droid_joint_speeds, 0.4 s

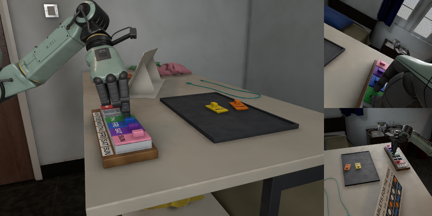R joints 10 1 126 -35 -106 65, 474 -181 59, 16 1 -99, 3 -100 -1, 1, tips 19 41 148, 22 68 150, 8 54 76, -14 51 68. Torso joints 621. Base. Camera 449 -745 230, 20 94 -29, 98 -22 -3

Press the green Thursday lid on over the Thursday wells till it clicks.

[0.00, 0.00, 0.01, -0.01, -0.01, -0.01, 1.00, 0.000, 0.000, 0.000, 0.000, 0.000, 0.000, 0.000, 0.000, 0.000, 0.000, 0.000, 0.000, 0.003, 0.000, 0.000, 0.000]
